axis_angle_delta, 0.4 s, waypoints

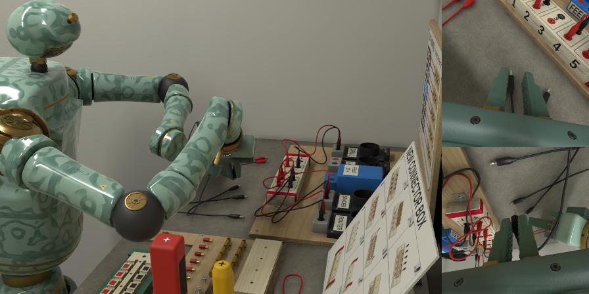R 547 -82 119, 14 55 -82, -97 24 -1, 10. L 546 66 52, 74 35 -58, 42 -91 -1, 20. Base. Camera 447 -1285 625, 6 94 -34, 100 -7 -3

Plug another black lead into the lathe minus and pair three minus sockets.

right position: 0.1 0.0 -0.1; gripper: 0.0
left position: 1.0 0.2 -3.8; rotation: 0.01 0.01 1.00 7.7; gripper: 2.0
base: 0.0 0.0 0.0
